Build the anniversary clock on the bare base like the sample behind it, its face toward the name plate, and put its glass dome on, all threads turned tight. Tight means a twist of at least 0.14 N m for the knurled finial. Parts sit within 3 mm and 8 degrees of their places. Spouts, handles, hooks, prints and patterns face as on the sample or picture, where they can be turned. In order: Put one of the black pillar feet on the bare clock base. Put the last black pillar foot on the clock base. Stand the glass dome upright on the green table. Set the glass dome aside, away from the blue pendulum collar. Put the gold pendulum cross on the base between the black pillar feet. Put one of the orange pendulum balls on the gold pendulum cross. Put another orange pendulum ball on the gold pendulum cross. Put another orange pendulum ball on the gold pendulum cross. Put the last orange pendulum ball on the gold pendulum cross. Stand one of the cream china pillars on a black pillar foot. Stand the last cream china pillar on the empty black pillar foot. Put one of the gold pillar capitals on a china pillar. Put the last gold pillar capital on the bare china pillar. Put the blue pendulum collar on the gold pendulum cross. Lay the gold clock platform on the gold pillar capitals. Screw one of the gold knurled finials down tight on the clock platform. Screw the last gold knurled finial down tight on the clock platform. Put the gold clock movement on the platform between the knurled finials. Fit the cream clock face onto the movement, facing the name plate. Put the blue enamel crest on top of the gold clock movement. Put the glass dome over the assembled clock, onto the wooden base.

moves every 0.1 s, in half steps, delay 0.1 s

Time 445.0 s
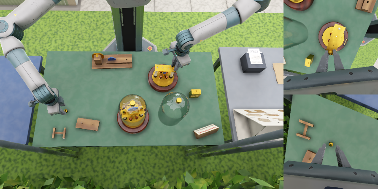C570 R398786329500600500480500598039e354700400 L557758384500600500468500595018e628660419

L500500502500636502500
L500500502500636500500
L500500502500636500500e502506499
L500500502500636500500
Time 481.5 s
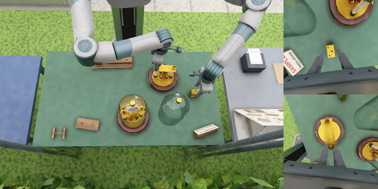C570 R532758386500600499455499410019e450688367 L592777357500600499499501600052e634673423

R498498501500636498500
R498498501500636500500
R498498501500636500500
R498498501500638500500
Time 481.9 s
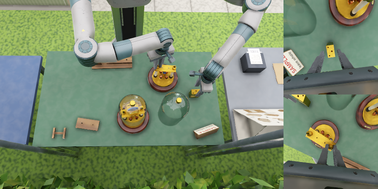C570 R532758386499600500404499473019e450689367 L592777357500600499499501600052e634673423

R498498501498638500500
R498498501498636500500
R496498501500636500500
R496498501500636500500
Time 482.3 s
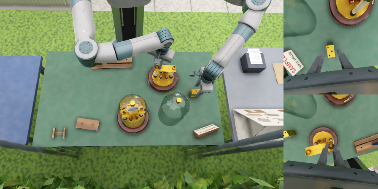C570 R533758386499600500415500553019e450691367 L592777357500600499499501600052e634673423

R496498501500636500500
R495498503500636500500
R495498503500636500500
R495498503500638500500
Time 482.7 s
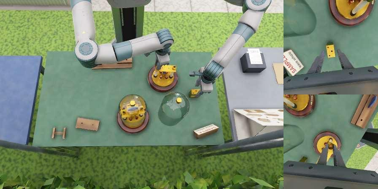C570 R533758386500600501482499598019e450693367 L592777357500600499499501600052e634673423

R495498503500638500500
R495498503500636500500
R497498503500636500500
R497498503500636500500
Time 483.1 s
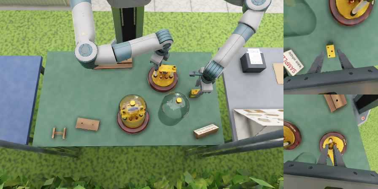C570 R533758385501600500562499579019e449695368 L592777357500600499499501600052e634673423

R497498505500636500500
R497498505500636500500
R497498505500636500500
R497498505502636500500
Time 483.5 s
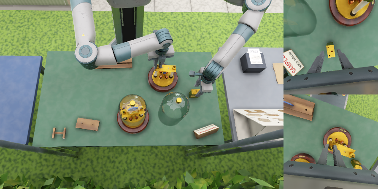C570 R533758385501600500600499507019e449697368 L592777357500600499499501600052e634673423

R497498503502636499500
R499498504500636498500
R499498504500630500500
R499498504500590500500
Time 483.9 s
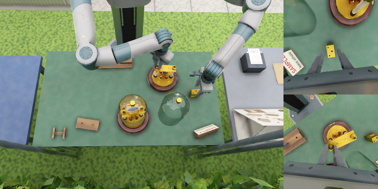C570 R532758385501600499572499431019e449700368 L592777357500600499499501600052e634673423

R499498504500546498500
hold
hold
hold
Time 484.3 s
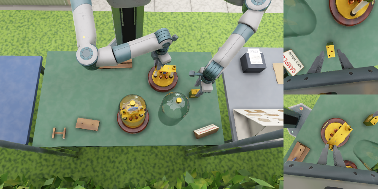C570 R532758385501600499549499413019e450702369 L592777357500600499499501600052e634673423

R499498504500500500510
R499498504500498500507
R499496504
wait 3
R498498501500494500500
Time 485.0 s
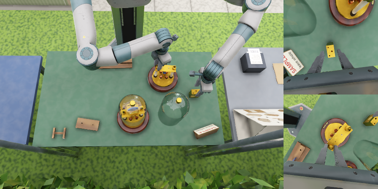C570 R533758386501600499549499413026e450702369 L592777357500600499499501600052e634673423

R498498501500458500500
R498498501500416500500
R498498501500386500500
R498498501500376500500
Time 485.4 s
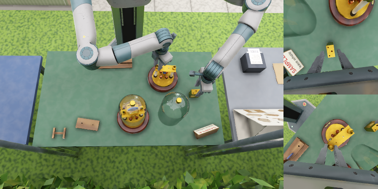C570 R533758386501600500567499426026e450701369 L592777357500600499499501600052e634673423

R498498501500374500500
R498498501500374500500
R498498501500374500500
R498498501500374500500
